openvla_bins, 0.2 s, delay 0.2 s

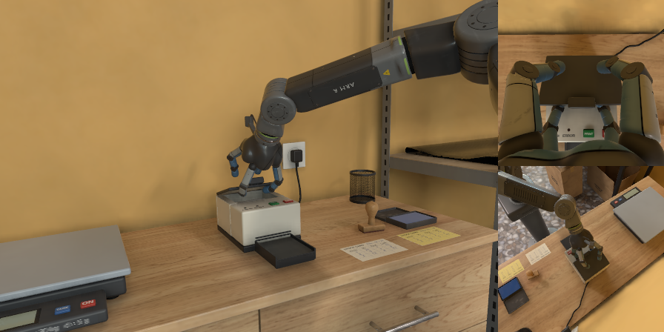R 5 36 922, -23 67 71, 88 45 -14, 70, tips 0 -43 146, 43 0 146, 0 43 147, -43 0 147. Camera 330, -4 -99 -17

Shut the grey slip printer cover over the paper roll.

131 130 123 127 127 126 119 128 128 128 128 128 128 128 128 128 128 128 128
